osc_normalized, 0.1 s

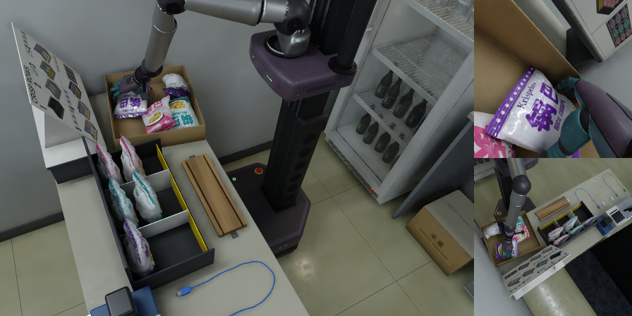R 519 -327 863, -17 -27 -95, 92 -39 -6, 96, tips 15 -23 117, 21 119 115, 4 122 115, -12 123 111, -29 119 90. Base. Camera 683 838 1896, -32 -55 -77, -90 42 8

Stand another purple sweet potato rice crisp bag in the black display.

[0.000, 0.001, -0.040, 0.000, 0.000, 0.000, -1.00, 0.000, 0.003, 0.007, 0.000, -0.027, 0.021, 0.001, -0.030, 0.030, 0.000, -0.037, 0.025, 0.002, -0.034, 0.028, 0.000, 0.000, 0.000]
